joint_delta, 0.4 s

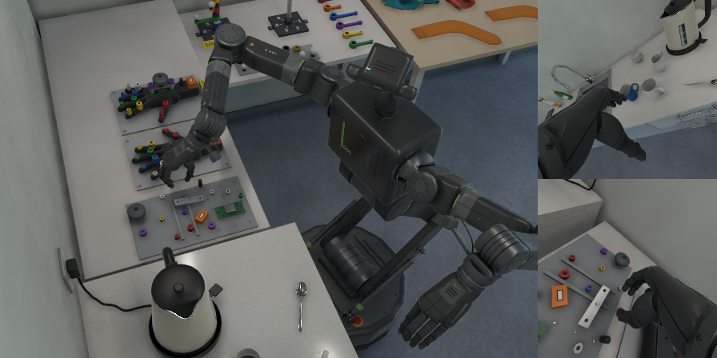R joints 112 59 -111 113 57 -67 76, 529 -277 929, 4 0 -100, 98 -21 4, 34, tips 15 22 124, 24 72 126, 6 71 125, -10 40 66, -22 39 59. L joints 33 106 11 94 106 -90 7, 351 503 1200, 0 0 -100, -100 0 0, 96, tips 15 12 123, 21 -106 124, 4 -106 125, -13 -107 122, -28 -104 102. Torso joints 240. Base. Camera 914 705 2250, -37 -50 -78, -83 55 4

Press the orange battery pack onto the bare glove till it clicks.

R492366510491509333754501t500499500i500500500m500500500r500500500l500500500 B500500500
